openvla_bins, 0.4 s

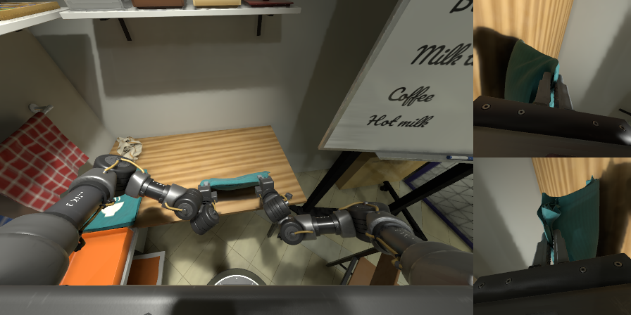R 109 100 741, -15 -39 91, 7 91 41, 7. L -137 127 716, -15 -39 91, -7 -91 -40, 8. Base. Head 0 49. Camera 829, 0 -66 -75

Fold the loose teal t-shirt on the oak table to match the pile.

126 86 119 130 127 129 10 126 86 119 131 128 128 17 128 128 128 128 128
